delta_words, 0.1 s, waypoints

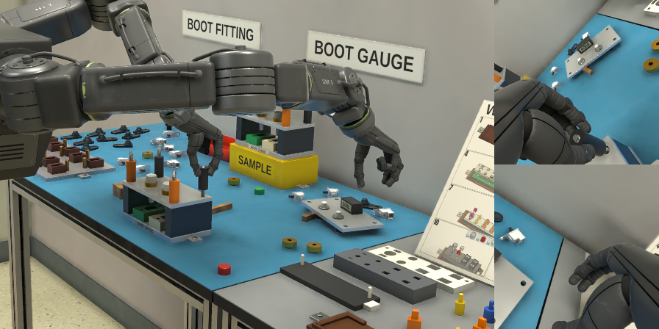R 252 428 1466, 0 100 0, 92 0 39, 42, tips 13 12 104, 20 66 106, 5 67 106, -8 34 55, -18 33 50. L -64 421 1475, -1 100 3, -82 2 -58, 11, tips 12 -25 104, 20 -47 105, 5 -50 105, -9 -36 47, -18 -35 42. Base. Camera 549, 1 27 96, 100 -4 0

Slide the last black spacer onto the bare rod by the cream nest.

R right 0 tipaway 0 open 1t500500500i500500500m501500500l500500499 L down 14 tipaway 0 close 11t500497499i500501499m500502499r500501500l501501501 B500500500
